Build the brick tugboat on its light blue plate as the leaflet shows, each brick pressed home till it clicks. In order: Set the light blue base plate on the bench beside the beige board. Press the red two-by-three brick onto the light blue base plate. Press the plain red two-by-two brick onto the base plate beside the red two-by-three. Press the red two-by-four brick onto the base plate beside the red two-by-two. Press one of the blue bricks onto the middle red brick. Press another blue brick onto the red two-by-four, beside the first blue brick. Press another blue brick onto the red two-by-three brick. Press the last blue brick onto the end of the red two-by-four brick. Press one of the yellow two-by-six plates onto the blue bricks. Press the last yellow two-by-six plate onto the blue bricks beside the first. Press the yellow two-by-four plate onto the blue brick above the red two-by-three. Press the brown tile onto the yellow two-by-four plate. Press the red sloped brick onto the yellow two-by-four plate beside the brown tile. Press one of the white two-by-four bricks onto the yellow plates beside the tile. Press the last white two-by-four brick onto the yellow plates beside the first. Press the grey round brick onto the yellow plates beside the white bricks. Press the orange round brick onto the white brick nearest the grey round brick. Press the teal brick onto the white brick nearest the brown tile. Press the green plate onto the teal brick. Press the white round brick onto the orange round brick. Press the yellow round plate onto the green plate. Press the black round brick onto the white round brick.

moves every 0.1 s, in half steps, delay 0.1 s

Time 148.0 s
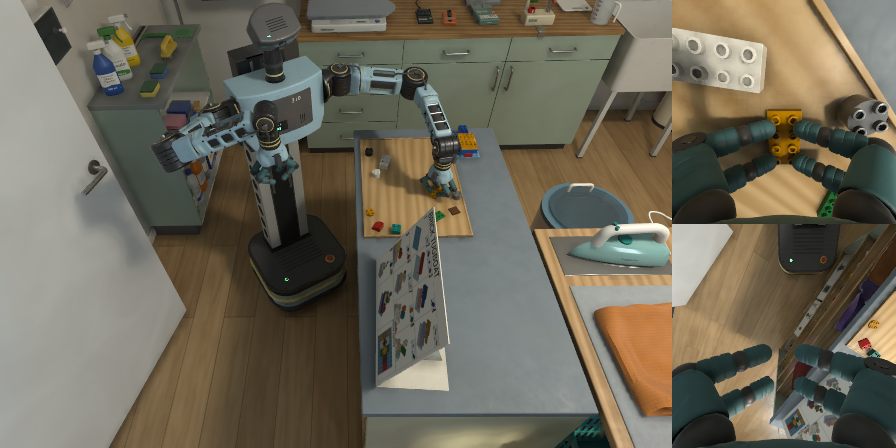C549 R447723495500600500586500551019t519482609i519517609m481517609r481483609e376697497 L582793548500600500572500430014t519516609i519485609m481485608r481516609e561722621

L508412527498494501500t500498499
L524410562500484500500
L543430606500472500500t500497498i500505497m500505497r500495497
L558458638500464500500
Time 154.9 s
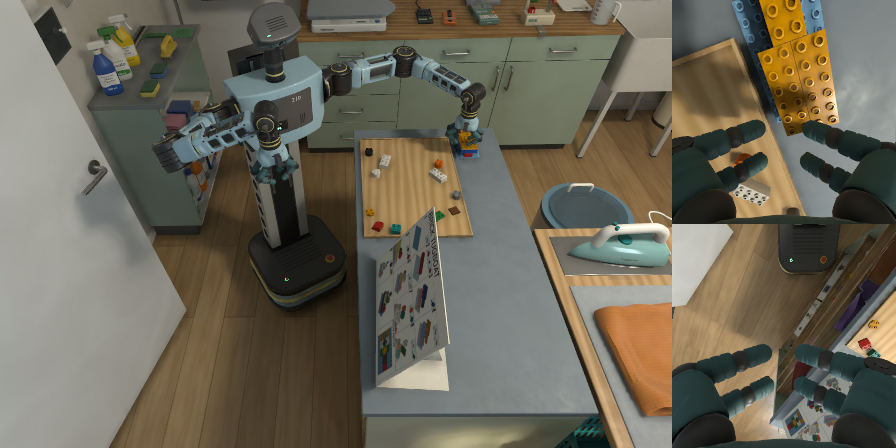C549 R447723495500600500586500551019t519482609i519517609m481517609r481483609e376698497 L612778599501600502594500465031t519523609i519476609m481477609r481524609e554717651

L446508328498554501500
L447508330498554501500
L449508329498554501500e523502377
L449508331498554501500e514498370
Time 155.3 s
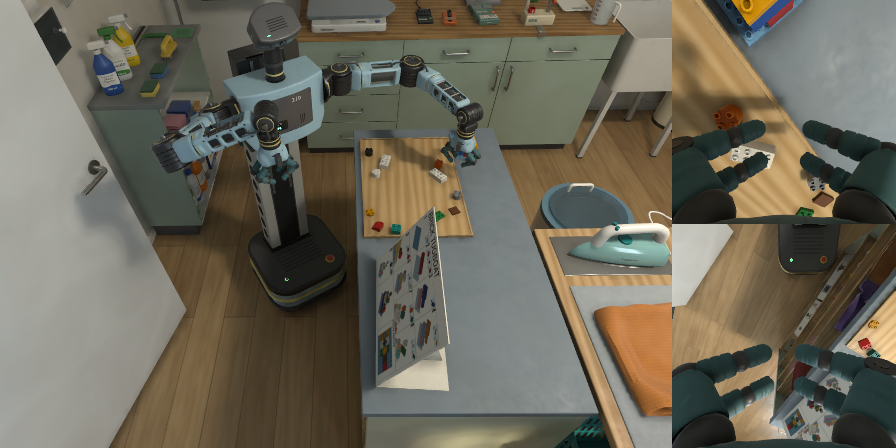C549 R447723495500600500586500551019t519482609i519517609m481517609r481483609e376698497 L603780571500600502579501439031t519523609i519476609m481477609r481524609e560718636

L451506330498554501500e502500360
L451506330497554499500
L452508338497552499500
L456512352497548499500
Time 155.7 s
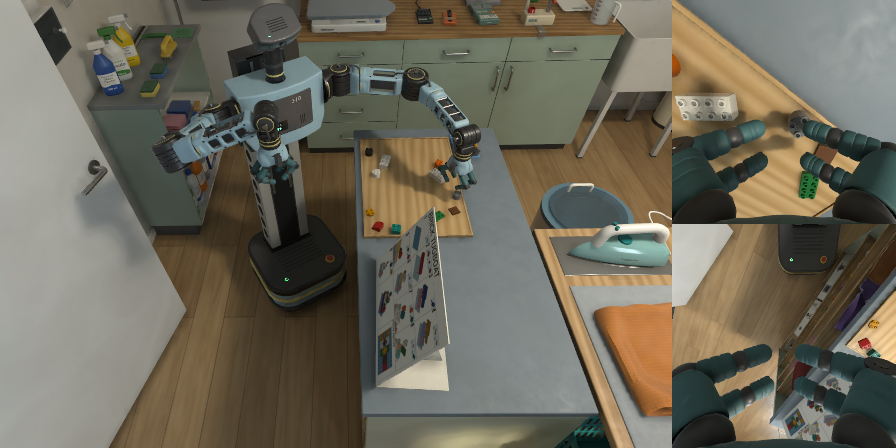C549 R447723495500600500586500551019t519482609i519517609m481517609r481483609e376698497 L595782540500600501554501416031t519523609i519476609m481477609r481524609e560719608

L464518379497538499500
L474524416497526499500
L483524451497516499500
hold
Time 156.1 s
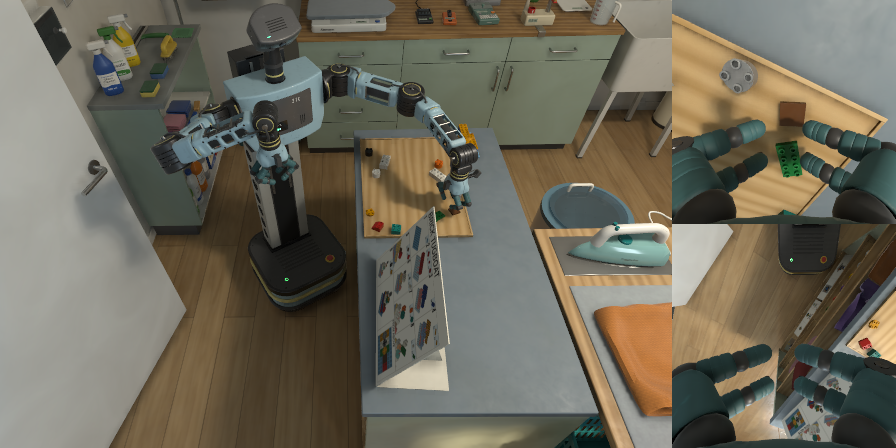C549 R447723494500600500586500551019t519482609i519517609m481517609r481483609e376698497 L590785525500600501539501408031t519523609i519476609m481477609r481524609e555720593

hold
hold
hold
hold
hold
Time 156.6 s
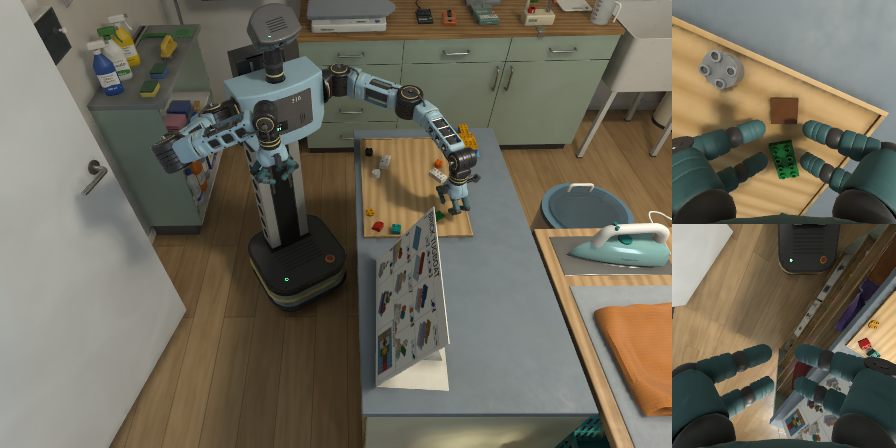C549 R447723495500600500586500551019t519482609i519517609m481517609r481483609e376698497 L590786523500600500537500407031t519523609i519476609m481477609r481524609e553722590

hold
L500498504
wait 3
L497516503
L497532503
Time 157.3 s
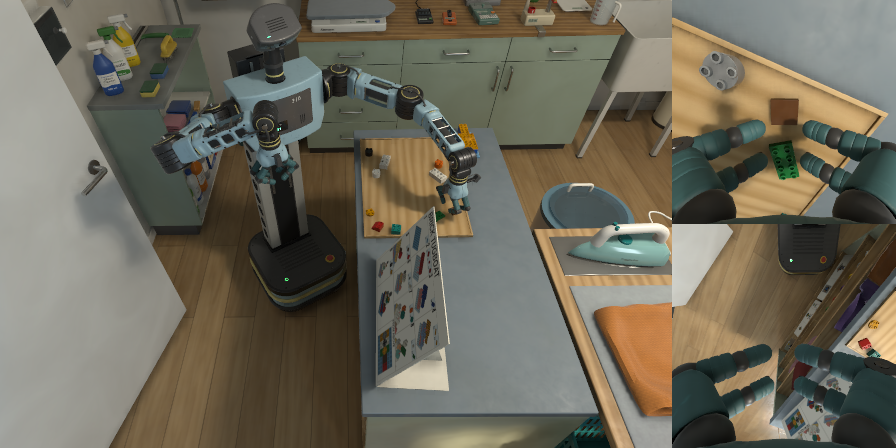C549 R447723495500600500586500551019t519482609i519517609m481517609r481483609e376698497 L590786523500600500537500407031t519523609i519476609m481477609r481524609e554722590

L496540501
L496540501
L498526501
L499514503
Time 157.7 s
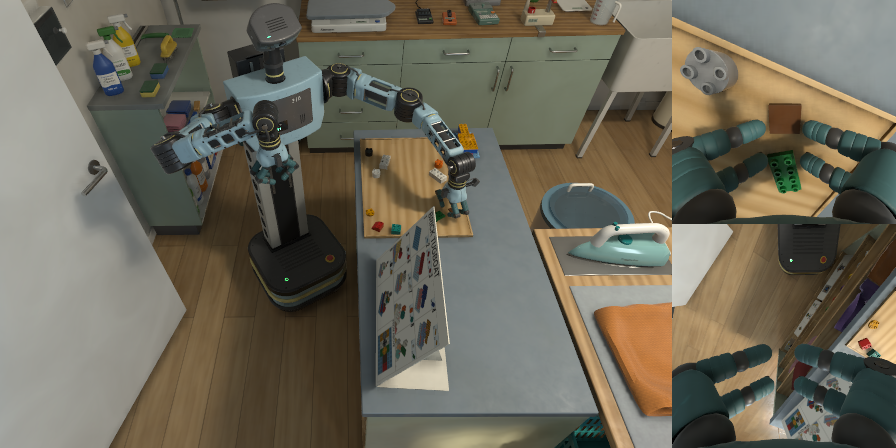C549 R447723495500600500586500551019t519482609i519517609m481517609r481483609e376698497 L590792523500600500537500407031t519523609i519476609m481477609r481524609e553724589

hold
hold
hold
Lt500496501i500505500m500505500r500495500
hold
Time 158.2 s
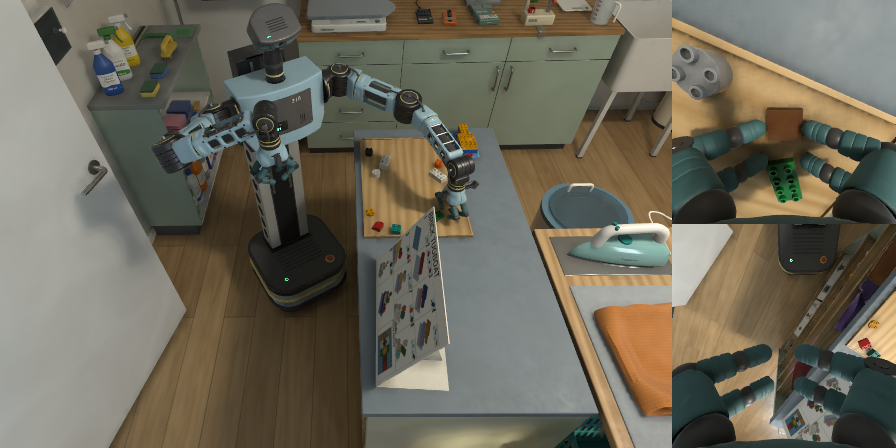C549 R447723495500600500586500551019t519482609i519517609m481517609r481483609e376698497 L590794523500600500537500407031t519523609i519476609m481477609r481524609e552725589

Lt500495500i500505500m500505500r500495500
Lt500495500i500505500m500505500r500495500
Lt500500499i500499500m500505500r500495500
Lt500501500i500499500m500505500r500495500
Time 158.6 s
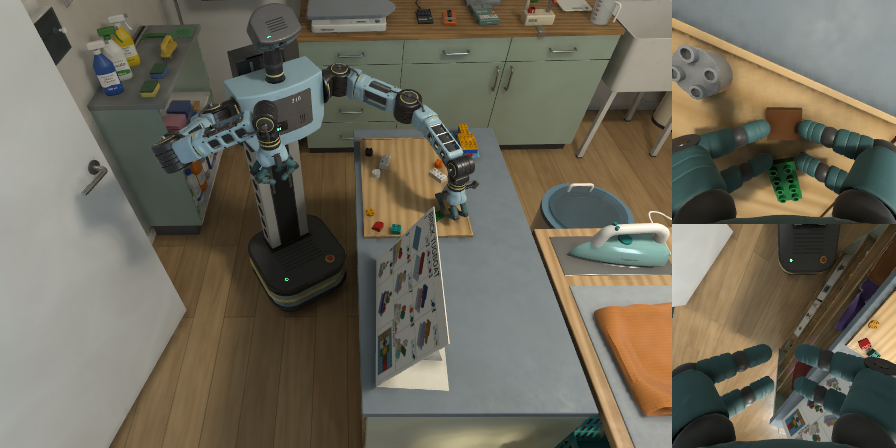C549 R447723495500600500586500551019t519482609i519517609m481517609r481483609e376698497 L590794523500600500537500407021t519518609i519481609m481483609r481518609e553725589

Lm500505500r500495500
Lm500505500r500495500
Lm500505500r500495500
Lm500505500r500495500
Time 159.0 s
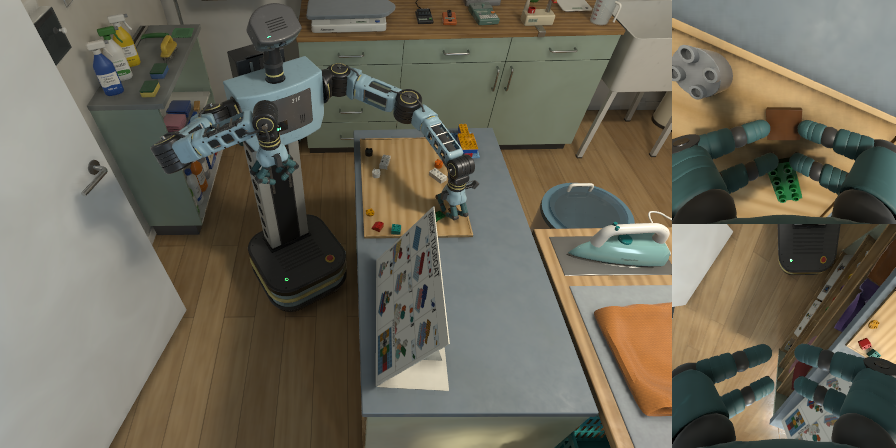C549 R447723495500600500586500551019t519482609i519517609m481517609r481483609e376698497 L590794523500600500537500407023t519520609i519480609m481488609r481513609e552725589

Lm500505500r500495500
Lm500505500r500495500
Lt500499500i500501500m500500499r500499500
Lt500498499i500504498m500501498r500498498
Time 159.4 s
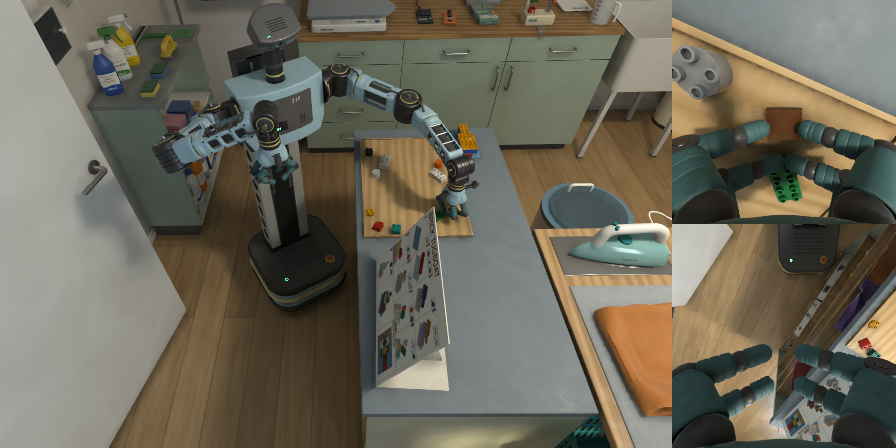C549 R447723495500600500586500551019t519482609i519517609m481517609r481483609e376698497 L590794523500600500537500407023t519519609i519480609m481493609r481507609e553725589

L497496503t500497499i500505498m500502498r500498497
L497478503m500503498r500497497
L498456505t500497499i500504498m500504498r500497498
L503426518497496499500t500496498i500505498r500496498
L508406542500488500500i500506497m500504497r500496497
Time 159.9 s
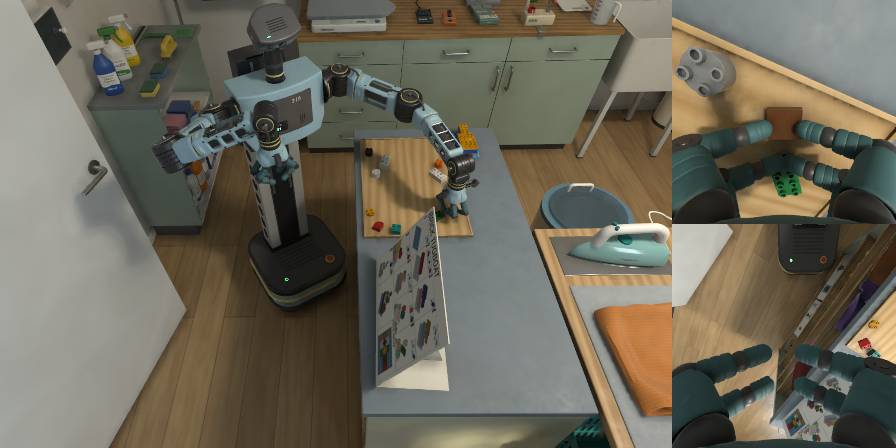C549 R447723495500600500586500551019t519482609i519517609m481517609r481483609e376698497 L590790523500600500537500407020t519518609i519482608m481494608r481506608e554722591

L522418584500472500500t500495498m500505497r500495497
L533444624500458500500
L542470653501448502500i500507496
L547486666501444502500
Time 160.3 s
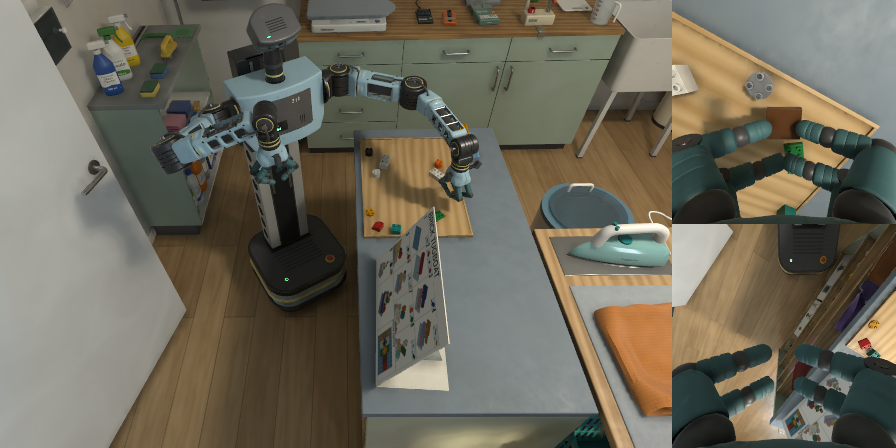C549 R447723495500600500586500551019t519482609i519517609m481517609r481483609e376698497 L594778536501600499551499414020t519518609i519482609m481494608r481506608e560718609

L549492670501442502500
L548494672501440502500
L548494674501440502500
L548494674501440502500
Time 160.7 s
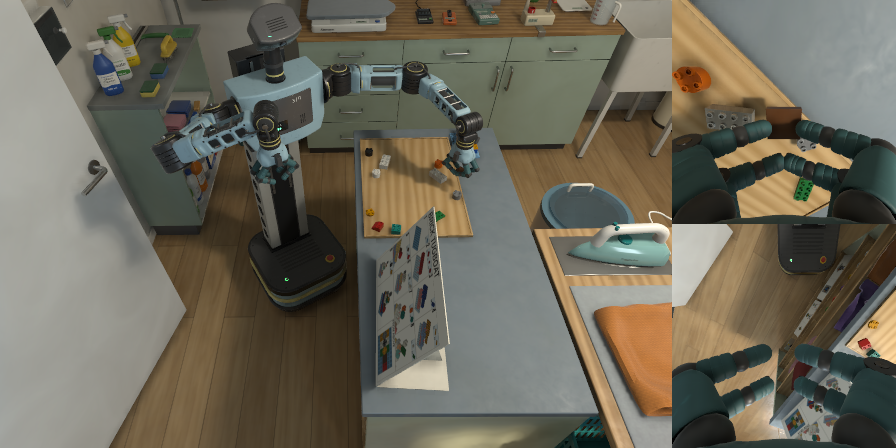C549 R447723495500600500586500551019t519482609i519517609m481517609r481483609e376698497 L601777560501600499573499432020t519518609i519482609m481494608r481506608e561717626

L551496675501440502500
L551496675503442501500
L550496674503442501500
L549494672502442499500
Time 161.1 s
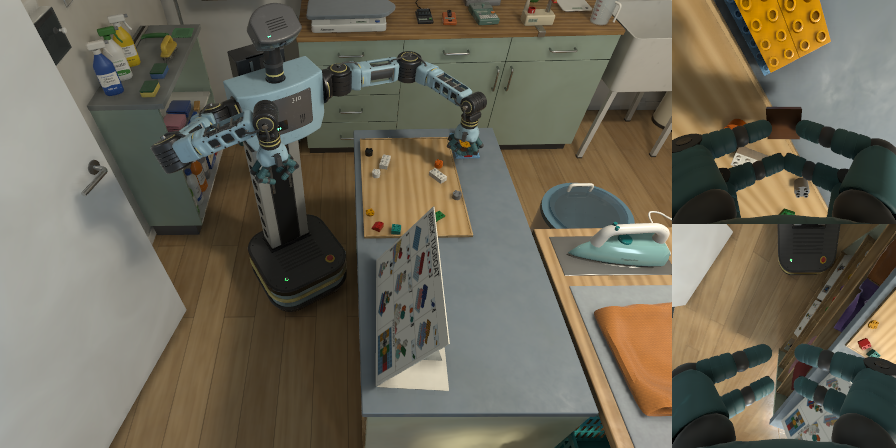C549 R447723495500600500586500551019t519482609i519517609m481517609r481483609e376698497 L611776591500600499593499463020t519518609i519482609m481494608r481506608e556717647

L546498662502446499500
L539502646502452499500
L529512609502464499500
L517520573502476499500
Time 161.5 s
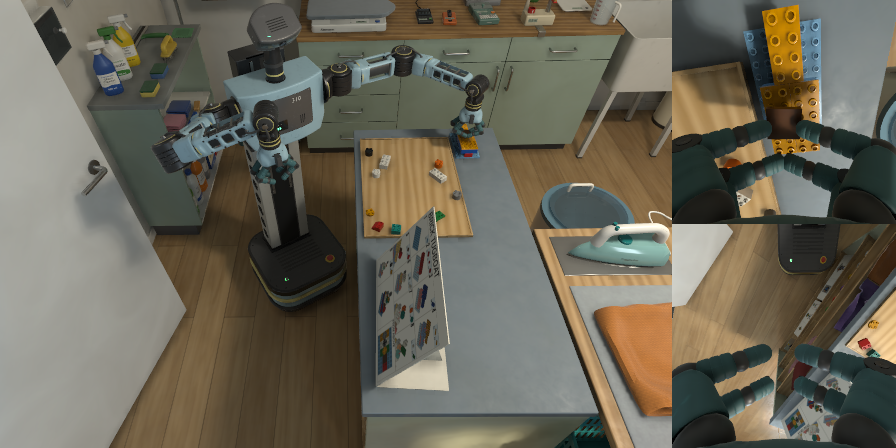C549 R447723495500600500586500551019t519482609i519517609m481517609r481483609e376698497 L619776616500600499600500491020t519518609i519482609m481494608r481506608e552717655

L509518539
hold
hold
hold
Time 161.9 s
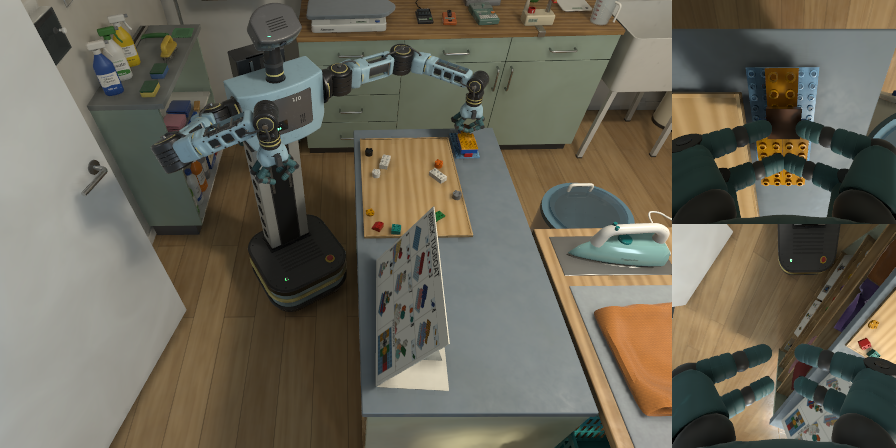C549 R447723495500600500586500551019t519482609i519517609m481517609r481483609e376698497 L621779623500600500600500499020t519518609i519482609m481494608r481506608e552717656

hold
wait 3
L497498497
hold
hold
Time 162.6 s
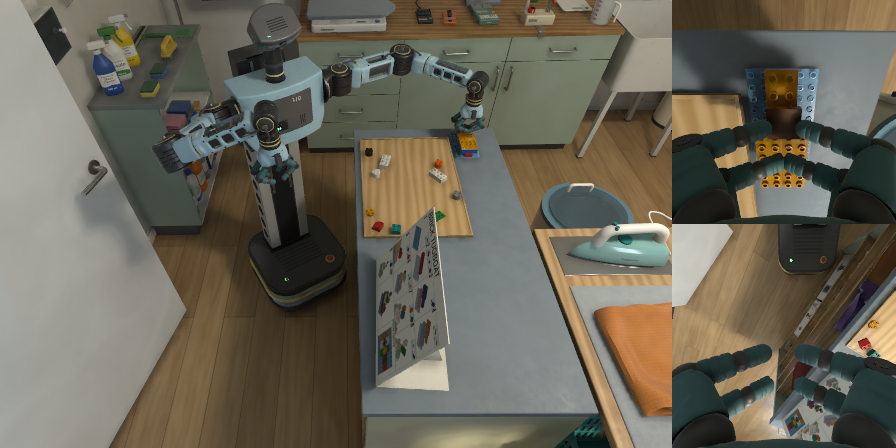C549 R447723495500600500586500551019t519482609i519517609m481517609r481483609e376698497 L621779623500600500600500499020t519518609i519482609m481494608r481506608e552717656

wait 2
L494504502499496498500
L494508502500496496500
L494512502500496496500
L496512501500498496500
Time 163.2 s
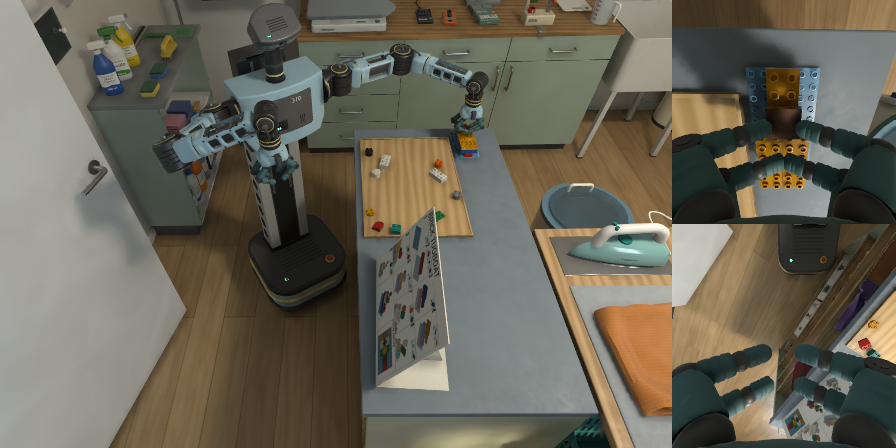C549 R447723495500600500586500551019t519482609i519517609m481517609r481483609e376698497 L621780623502600500600498500020t519518609i519482609m481494608r481506608e552717657

L496514501
L496516501
L496518501
L498522501
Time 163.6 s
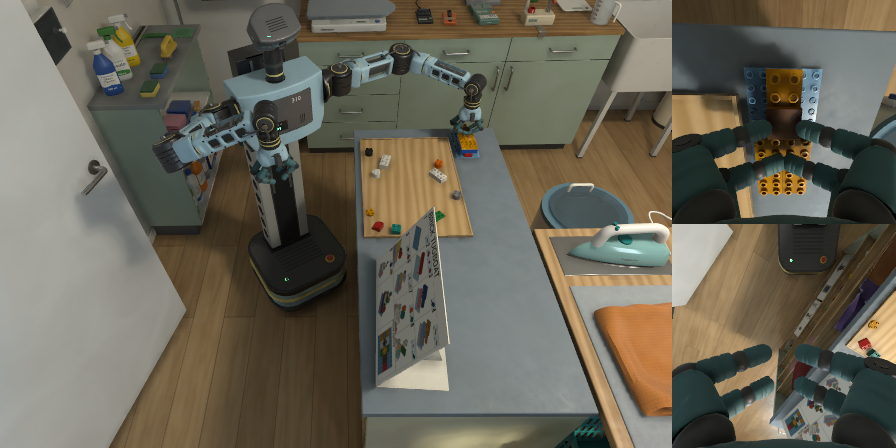C549 R446723495500600500586500551019t519482609i519517609m481517609r481483609e376698497 L621782623503600500600497501020t519518609i519482608m481494608r481506608e551717657

L498520501
hold
L498510501
L498504501
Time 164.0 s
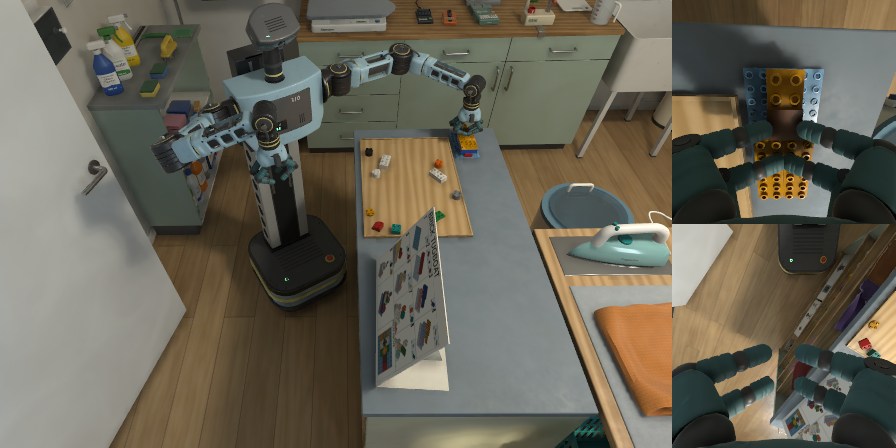C549 R446723495500600500586500551019t519482609i519517609m481517609r481483609e376698497 L621783623504600501600496501020t519519608i519482607m481494608r481506608e552717656

L498500501
L498498501
L498498501
hold
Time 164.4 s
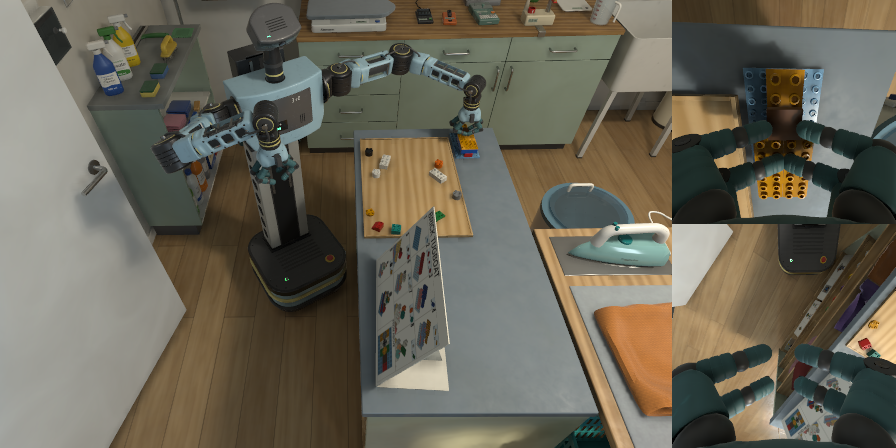C549 R447723495500600500586500551019t519482609i519517609m481517609r481483609e376698497 L621783623503600501600497501020t519518609i519482608m481494608r481506608e551717657

hold
Lt500497498i500505498m500503498r500496498
Lt500499499i500502499m500501499r500499499
Lt500501500i500499500m500499500r500501500
Lt500503500i500496500m500497500r500503500
Lt500506501i500495501m500495500r500505500
Lt500507500i500494501m500486500r500513500
Lt500504501i500498501m500487501r500514501
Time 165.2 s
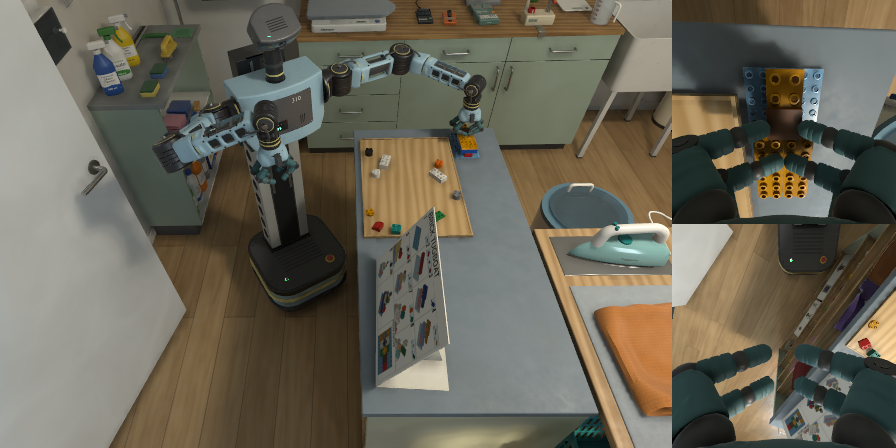C549 R447723495500600500586500551019t519482609i519517609m481517609r481483609e376698497 L621783622503600500600497501027t519522609i519479608m481491608r481509608e551717657

Lt500499500i500501501m500487501r500514501
L498494501t500497500r500508500
L498476501501500504500m500497500r500502500
L498456501500500506500m500499501
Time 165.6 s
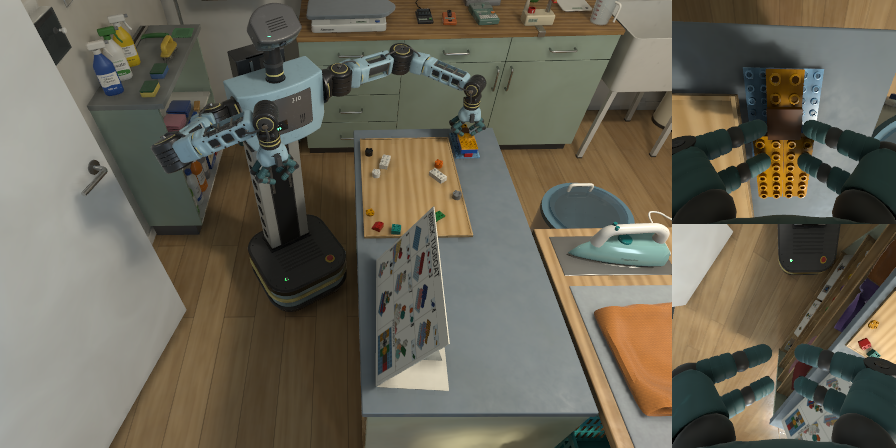C549 R447723495500600500586500551019t519482609i519517609m481517609r481483609e376698497 L621782623503600500600497501028t519522609i519478609m481478609r481523609e551717657

L496444501m500501500
L496442501r500499500
L496458501m500501500
hold
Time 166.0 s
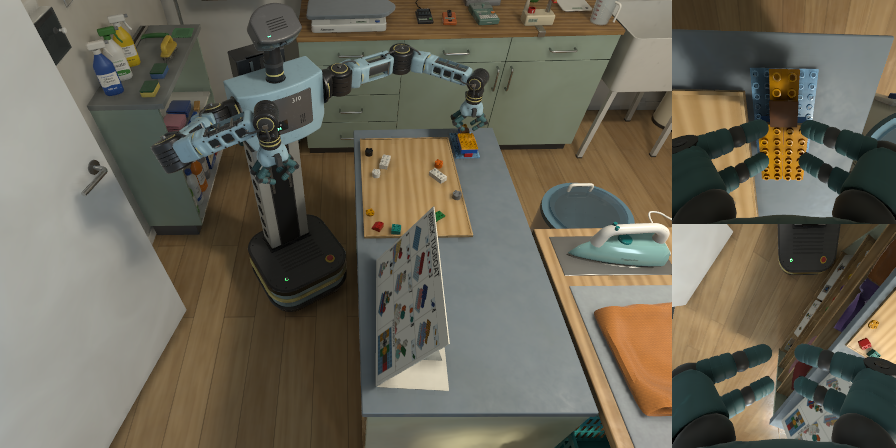C549 R447723495500600500586500551019t519482609i519517609m481517609r481483609e376698497 L621775623500600500600500501027t519522609i519479609m481478609r481522609e552717656

L498490501
hold
hold
hold
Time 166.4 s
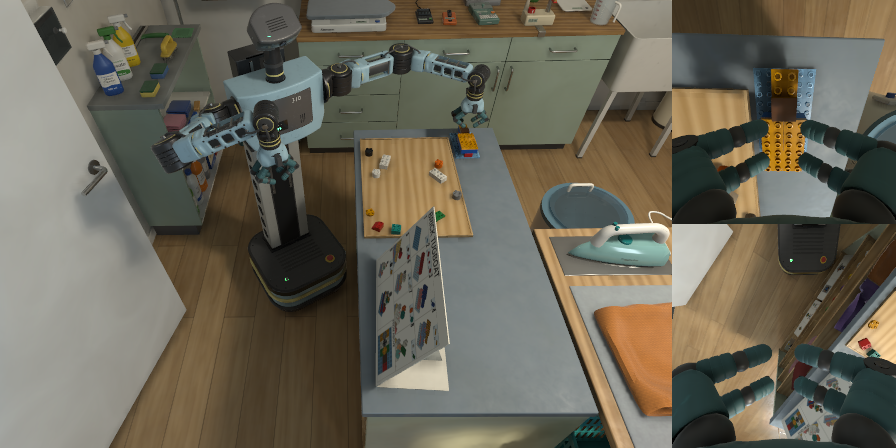C549 R447723495500600500586500551019t519482609i519517609m481517609r481483609e376698497 L621773623500600500600500501027t519522609i519479609m481478609r481522609e552717656

Li500499500
Lt500505507i500495507m500495507r500505507
Lt500518517i500481517m500481518r500518518
Lt500532521i500465521m500466522r500534522
Lt500536515i500465516m500465516r500535516
Li500471507m500471507r500529507
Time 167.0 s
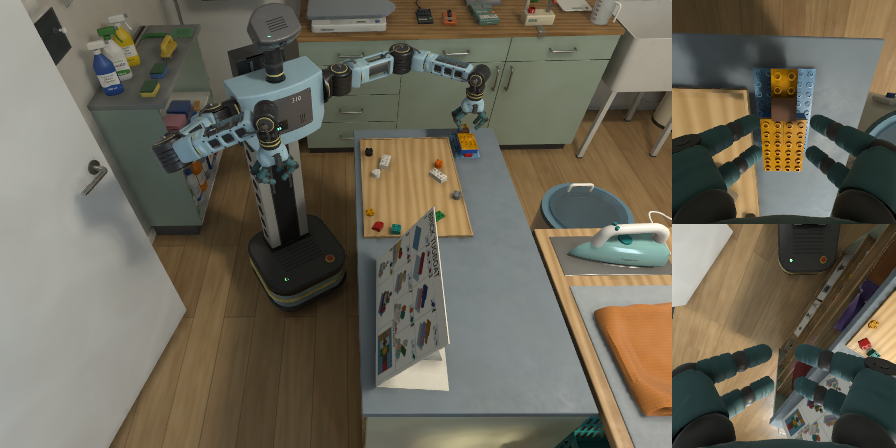C549 R447723495500600500586500551019t519482609i519517609m481517609r481483609e376698497 L621773623500600500600500501059t519539625i519463624m481463625r481537624e552717656

hold
Lt500506499
hold
L496496500t500496500i500506500m500505500r500495500
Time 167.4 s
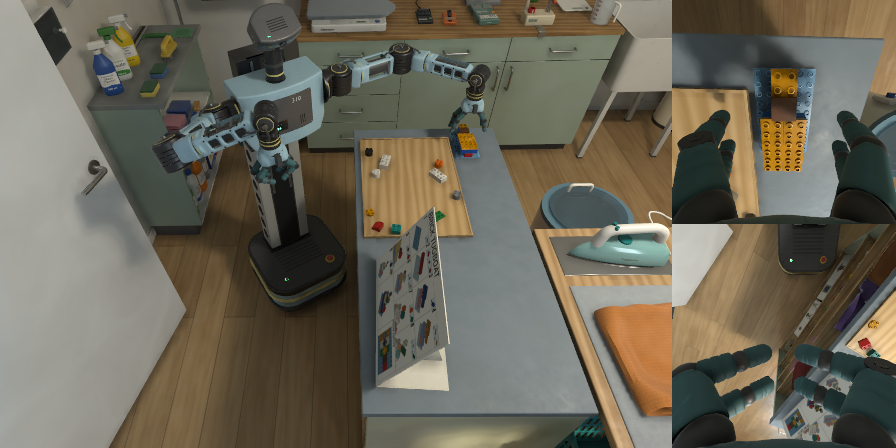C549 R447723495500600500586500551019t519482609i519517609m481517609r481483609e376698497 L621773623500600500600500501112t519566631i519434631m481434631r481566631e552717656

L487490488498506501500t500488500i500512500m500512500r500488500
L473484474498514501500t500488500
L451484446496526501500t500489499i500510499m500510499r500490499
Re504500499 L428490420494540500500t500489499i500510499m500510499r500490499e489506517
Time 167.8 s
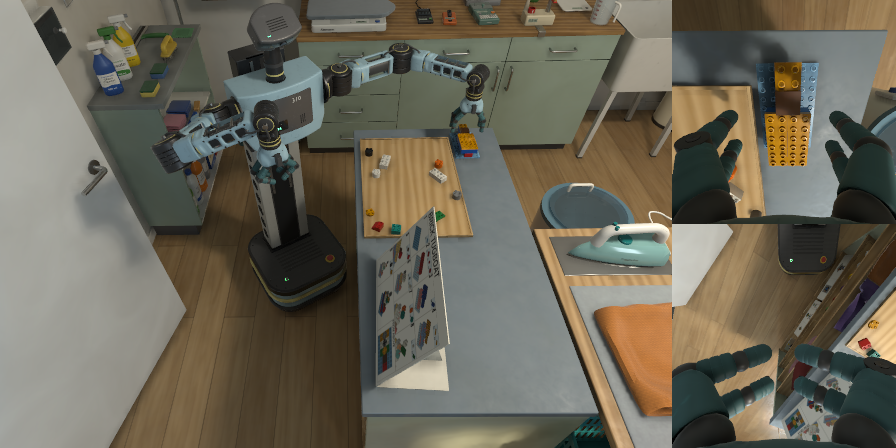C549 R447723495500600500586500551019t519482609i519517609m481517609r481483609e376698497 L618771619500600500600500495091t519553631i519446631m481446632r481554632e551716657

L406496397490552502500t500488500i500511500m500510500r500489500
L394500380489562504500t500487500i500512500m500511500r500489500
L384502373487566505500t500487500i500512500m500512500r500488500
L381504370488568507500t500488500i500512500m500511500r500489500
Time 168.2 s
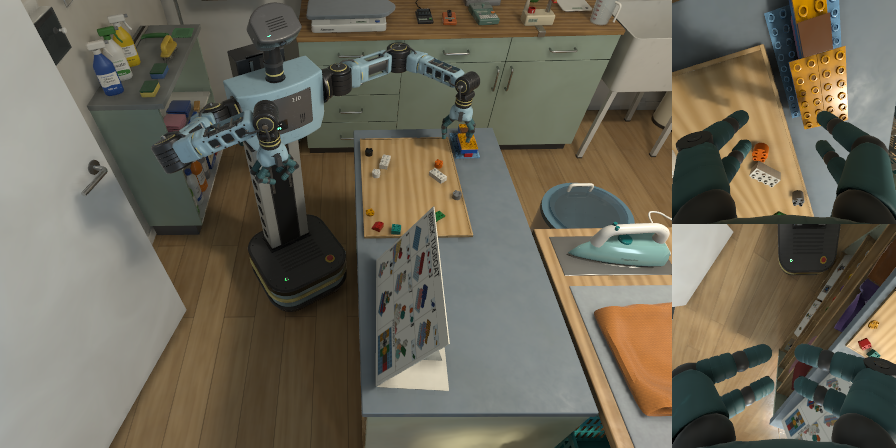C549 R447723495500600500586500551019t519482609i519517609m481517609r481483609e376698497 L602771601498600495593500464063t519538631i519459631m481458631r481542631e550717659

L380504368488568509500t500495500i500512500m500511500r500489500
L380504368488570509500t500495500i500505500m500510500r500490500
L383504369491570510500i500505500m500505500r500495500
L383504369491570510500t500499500i500501500m500501500r500499500
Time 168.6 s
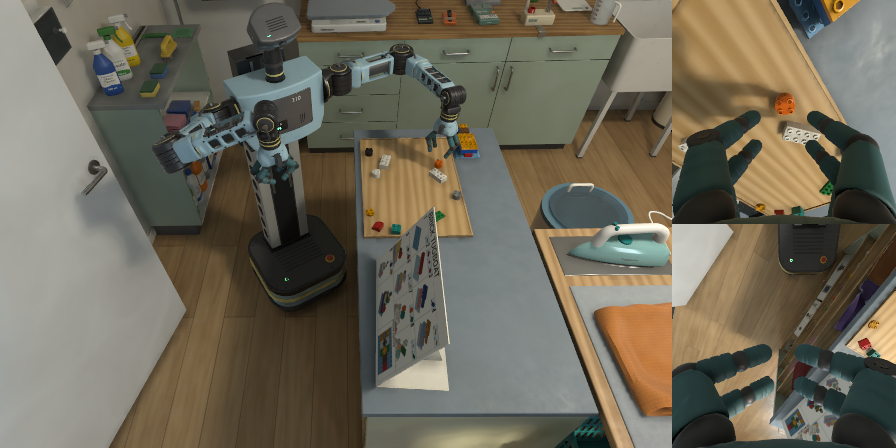C549 R447723495500600500586500551019t519482609i519517609m481517609r481483609e376698497 L586772583493599492577500436047t519531631i519468631m481468631r481532631e552717656

L384504371491570510500t500494499i500512498m500510498r500490498
Re500500500 L386504371492568512500t500499500i500503500m500503500r500498500e535498403
L386504371492568512500t500493499i500510498m500511498r500489498e532496389
L388504372494568511500t500502501i500497501m500498501r500502501
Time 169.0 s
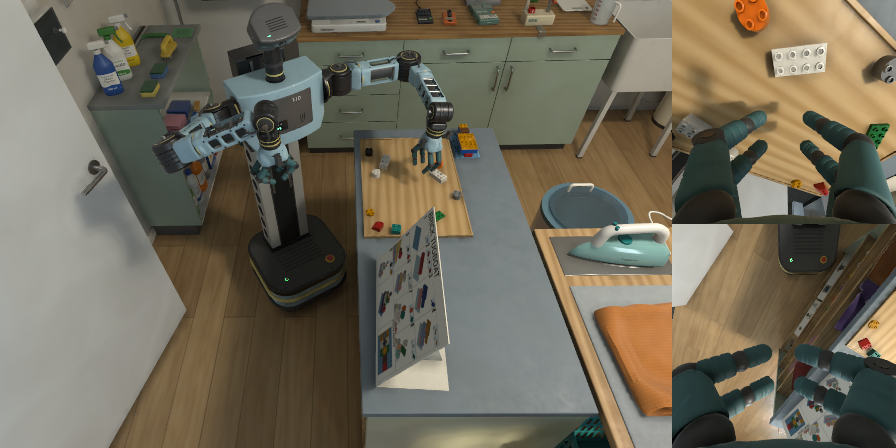C549 R447723495500600500586500551019t519482609i519517609m481517609r481483609e376698497 L565773560483598493543501410036t519527631i519474631m481474631r481526631e559717638

L388504372494570513500m500497500
L390504371494570513500r500505501
L390504371496570512500t500501500
L390504371498568511500i500499500m500499500
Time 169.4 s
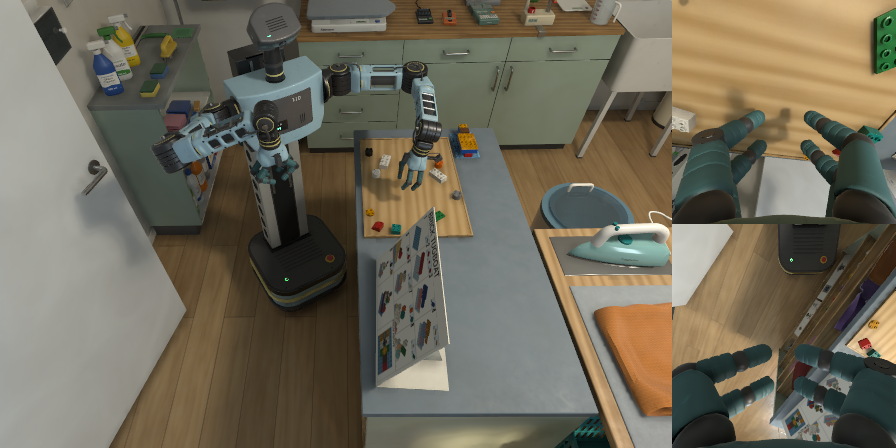C549 R447723495500600500586500551019t519482609i519517609m481517609r481483609e376698497 L550774542476597499510501401040t519529631i519472631m481472631r481528631e561717622

L390504371498568511500e463504332
L392506370499568513500
L400508380500562511500
L412512395499554509500
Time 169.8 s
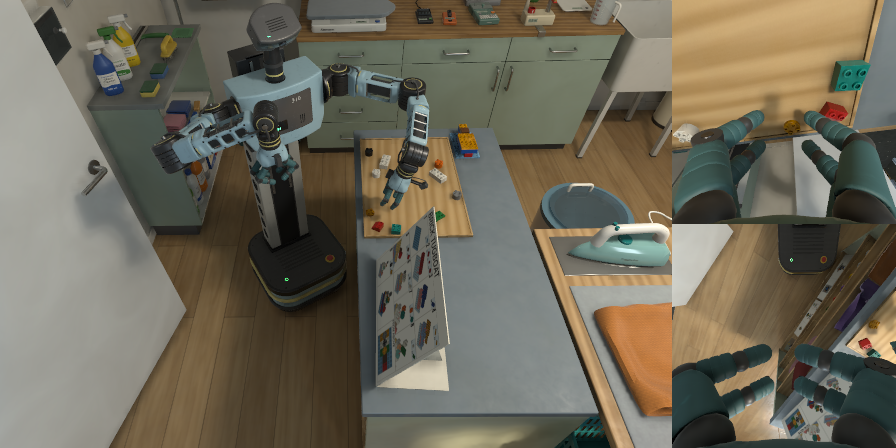C549 R447723495500600500586500551019t519482609i519517609m481517609r481483609e376698497 L533774521470595510472501404041t519528631i519472631m481471631r481528631e556718596

L434520423500540506500
L455524451500528504500
L475520475
L489512489
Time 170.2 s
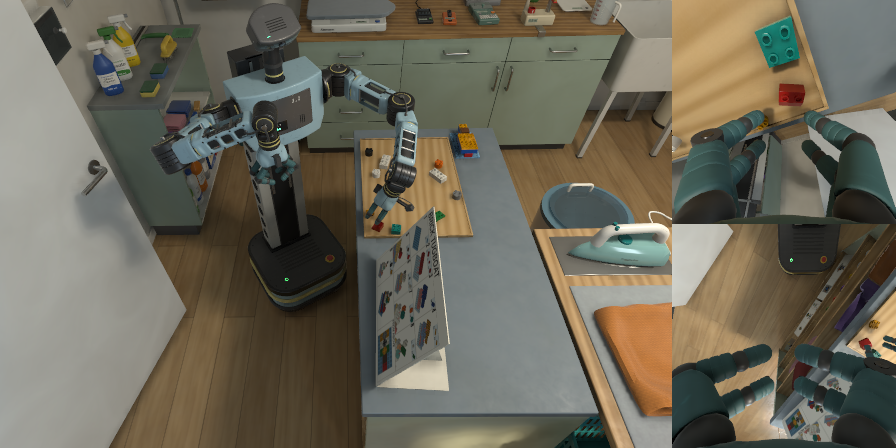C549 R446723494500600500586500551019t519482609i519517609m481517609r481483609e376698497 L523778509470594517452501412041t519528631i519472631m481471631r481528631e545720577

hold
hold
hold
hold
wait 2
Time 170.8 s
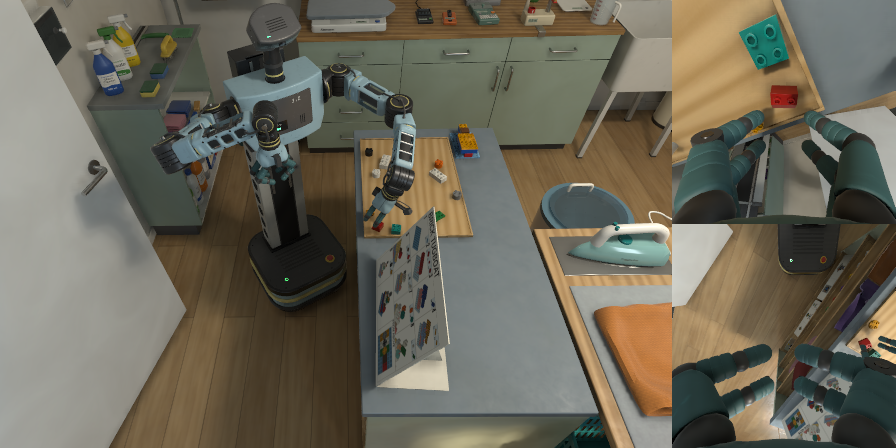C549 R446723495500600500586500551019t519482609i519517609m481517609r481483609e376698497 L522779508470594517451500413041t519528631i519472631m481471631r481528631e543721575

L502500506
hold
hold
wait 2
L497516503499502498500
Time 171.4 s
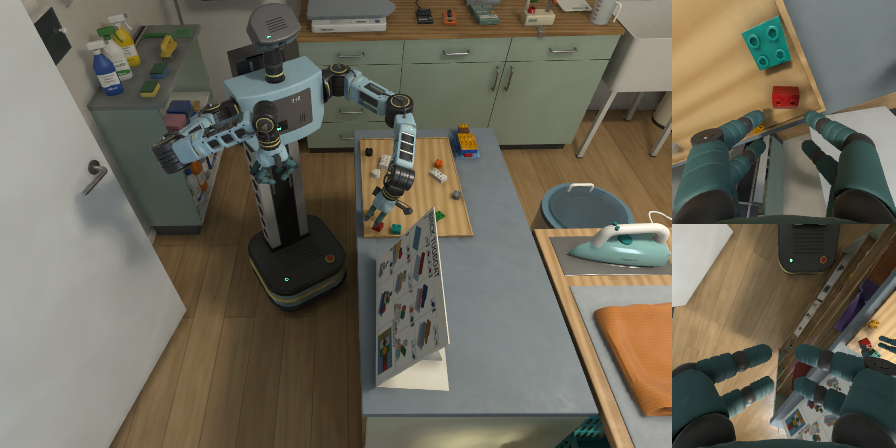C549 R446723495500600500586500551019t519482609i519517609m481517609r481483609e376698497 L522779509470594517451500413041t519528631i519472631m481471631r481528631e544721576

L494534502499504498500
L494544502
L496542501
L499530503
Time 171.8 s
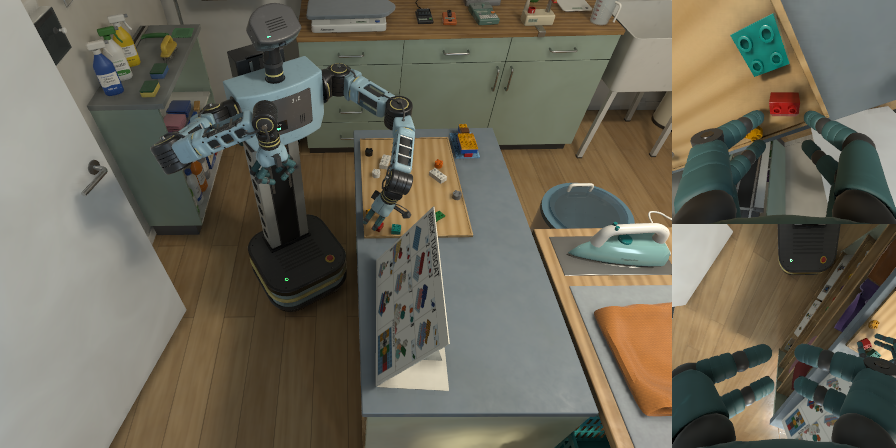C549 R446723495500600500586500551019t519482609i519517609m481517609r481483609e376698497 L522785508471594518449500414041t519528631i519472631m481471631r481528631e543723575

hold
hold
hold
hold
Lt500494500i500506500m500506500r500493500
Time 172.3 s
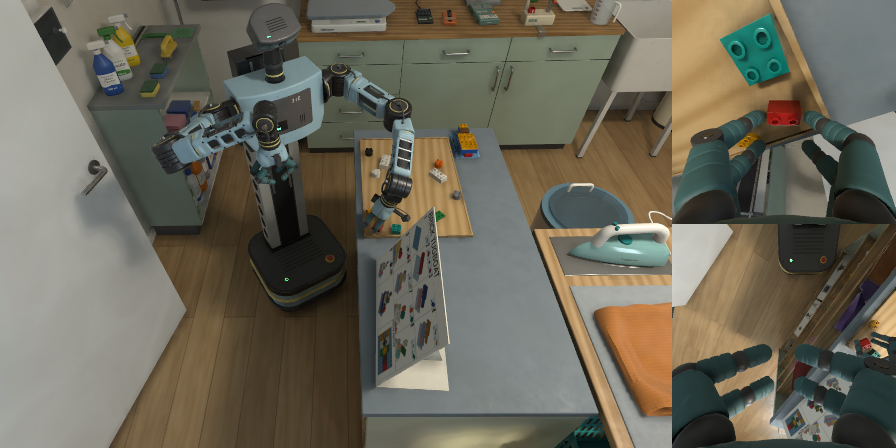C549 R446723495500600500586500551019t519482609i519517609m481517609r481483609e376698497 L522787509471594518449500414041t519528631i519472631m481471631r481528631e543724575

Lt500497499i500504499m500503499r500496499
Lt500489497i500517495m500516496r500483495
Lt500495500i500505500m500504500r500495500
Lt500500501i500500501m500503501r500497501
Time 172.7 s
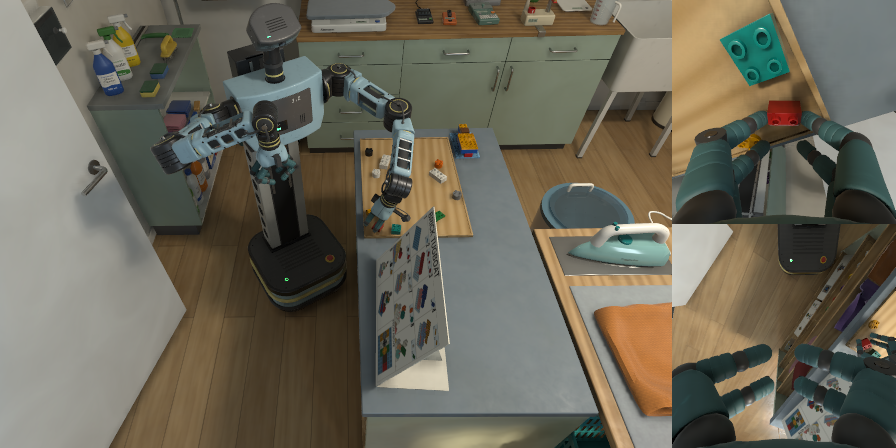C549 R446723495500600500586500551019t519482609i519517609m481517609r481483609e376698497 L522787509471594518449500414028t519522630i519479630m481479629r481519629e543724575

Lt500503501i500497501m500501502r500500502
hold
Lt500491498i500512497m500510497r500489497
Lt500481494i500527490m500523490r500476489
Lt500473489i500538481m500533481r500467480
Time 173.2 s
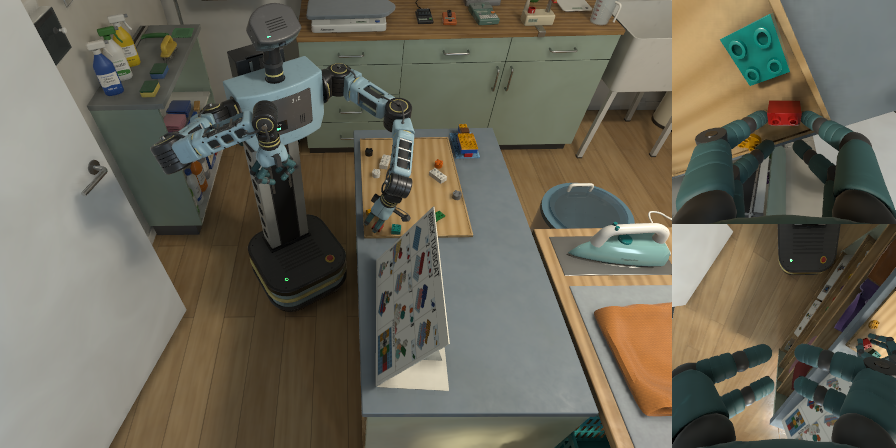C549 R446723495500600500586500551019t519482609i519517609m481517609r481483609e376698497 L522787509471594518449500414027t519522631i519478631m481485630r481514630e543724575

L499496503i500536480m500526484r500474483
L499478503t500475489i500537480m500521487r500479487
L503454507498500501500i500536481m500520488r500480488
L521434533498506501500t500476490r500481488
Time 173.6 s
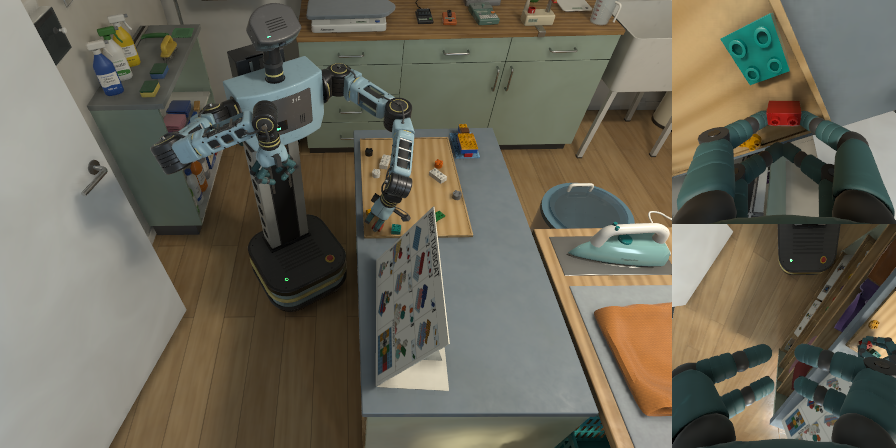C549 R446723494500600500586500551019t519482609i519517609m481517609r481483609e376698497 L522785509471594518449500414025t519520630i519479631m481494626r481504626e543723575

L542426565498514501500m500519488r500481488
L572440603500522500500t500477490i500535482m500519489r500482489
L592462632500528500500t500477491i500534483m500518490
L605480648502532499500t500478491
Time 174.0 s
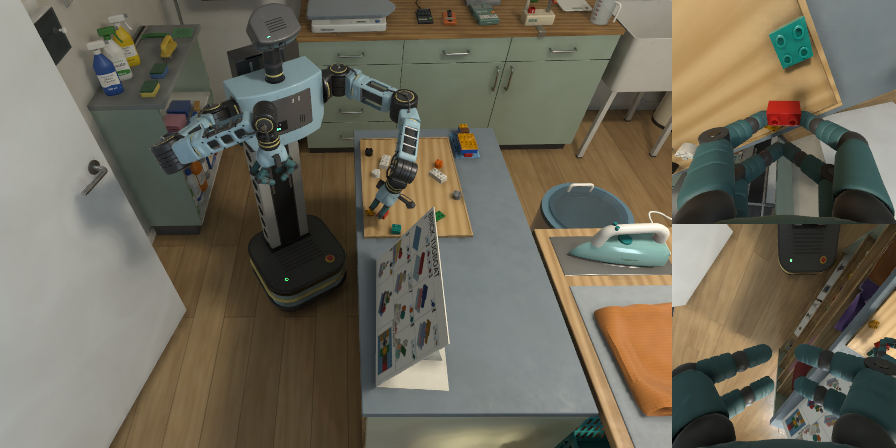C549 R446723494500600500586500551019t519482609i519517609m481517609r481483609e376698497 L527776516472594518444499417025t519520630i519479631m481494626r481504626e550719583

L610488657503536501500m500517490r500483490
L611490659503536501500i500533484e541488632
L611492659503536501500
L611492659504536500500
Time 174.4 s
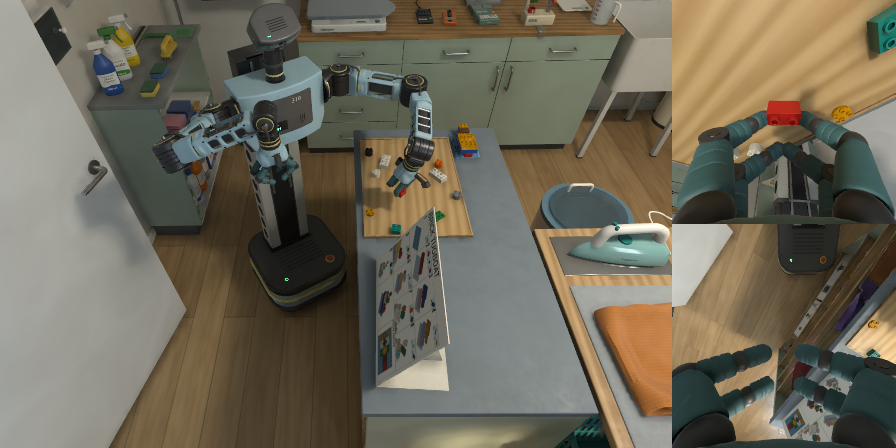C549 R447723495500600500586500551019t519482609i519517609m481517609r481483609e376698497 L548773543476595522428499430025t519520630i519479631m481494627r481504626e560717610

L611492659504536500500
L613492658504536499500t500479492i500532485m500516491r500484491
L613492658502536499500
L613492658502536499500
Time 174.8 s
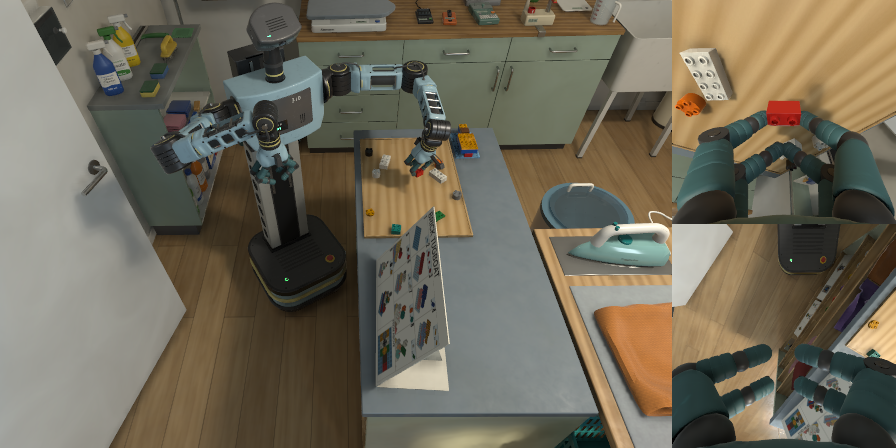C549 R447723495500600500586500551019t519482609i519517609m481517609r481483609e376698497 L566772568481594527416499445025t519520630i519479631m481494627r481504626e561717630

L611492659502536499500
L612492661504536499500
L611492659504536499500t500480492
L611492659504536499500r500485491
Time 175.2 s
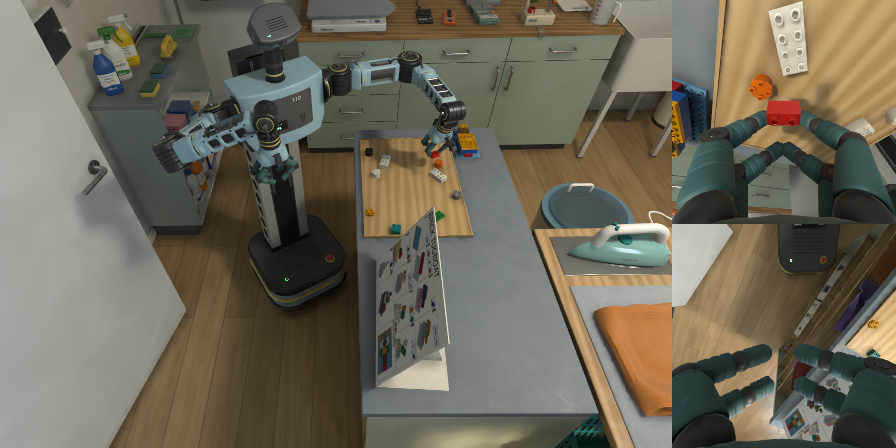C549 R447723495500600500586500551019t519482609i519517609m481517609r481483609e376698497 L583771589486595529408499461025t519520630i519479631m481494627r481504626e558717643

L613492658502536499500m500515491
L613492658501536497500
L610492657503536497500
L603494649503534497500
